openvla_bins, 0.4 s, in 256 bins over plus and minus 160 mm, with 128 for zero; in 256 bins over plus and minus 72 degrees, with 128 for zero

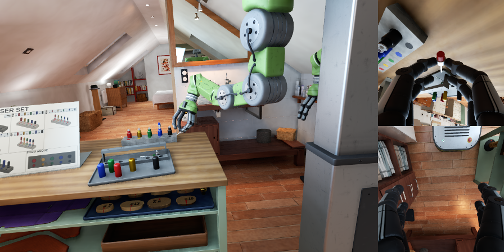R 593 -47 977, 7 97 25, -100 7 -1, 126, tips 18 -74 147, 18 74 147, -18 74 147, -18 -74 147. L -41 13 1079, -33 94 -2, 80 27 -54, 11, tips 18 13 146, 18 -14 148, -18 -21 146, -18 21 147. Base. Camera 369, -7 -96 -25

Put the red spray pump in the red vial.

128 128 128 128 128 128 255 128 128 128 128 128 128 128 128 128 128 128 128 61 109 133 173 107 125 0 128 128 128 128 128 128 128 128 128 128 128 128 128 128 128
